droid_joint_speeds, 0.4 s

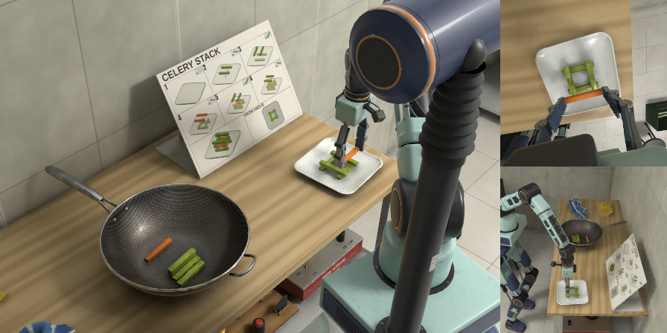R joints 32 49 4 91 -5 41 -43, 507 -268 76, 0 0 -100, 29 -96 0, 84. Torso joints 412. Base. Camera -525 738 1204, 64 -43 -64, -56 -83 0

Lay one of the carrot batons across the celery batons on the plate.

[0.00, 0.09, 0.00, -0.05, 0.00, -0.02, 0.00, 0.41, 0.000, 0.000, 0.000, 0.000]
